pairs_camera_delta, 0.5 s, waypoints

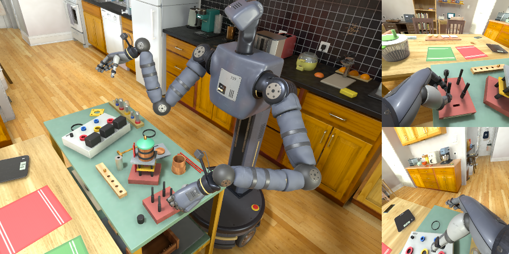R -415 -269 1237, -51 86 -9, -77 -40 50, 96, tips 15 -12 123, 21 106 124, 4 106 125, -13 107 122, -28 104 102. L -68 257 918, -49 36 80, 69 -40 60, 0, tips 16 -36 124, 17 -57 125, 6 -45 63, -10 -42 56, -22 -42 51. Base. Camera 1547, 6 -82 -57

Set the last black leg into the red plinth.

R: position x=+0 y=+0 z=+0 | L: position x=+0 y=+0 z=+0 grip=+12 thumb thumb_x=-1 thumb_y=+9 thumb_z=+0 index index_x=-2 index_y=-10 index_z=+0 middle middle_x=+0 middle_y=+0 middle_z=+2 ring ring_x=+0 ring_y=+0 ring_z=+3 little little_x=+1 little_y=+1 little_z=+1
